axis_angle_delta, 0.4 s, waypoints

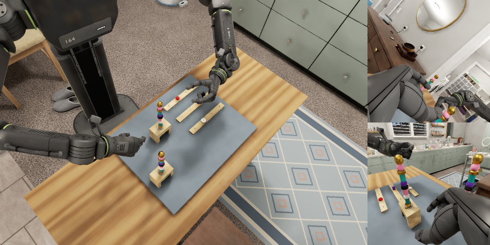R 511 -54 136, -43 50 -76, 75 66 1, 25, tips 13 13 105, 13 65 105, 5 37 62, -8 34 55, -18 33 50. L 535 160 238, -30 -95 0, -95 30 0, 25, tips 13 -13 104, 13 -65 105, 5 -36 62, -8 -34 55, -18 -33 50. Base. Camera 873 -192 892, -36 35 -87, 61 79 7

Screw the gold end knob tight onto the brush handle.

right position: 0.0 0.0 0.0; thumb: 0.0 0.0 0.0; index: 0.1 0.0 0.0; middle: 0.0 0.0 0.0; ring: 0.0 0.0 -0.1; little: 0.0 0.0 0.0
left position: -0.1 -0.1 0.0; gripper: 2.6; thumb: 0.0 0.0 0.0; middle: 0.0 0.0 0.0; little: 0.0 0.0 0.0
base: 0.0 0.0 0.0
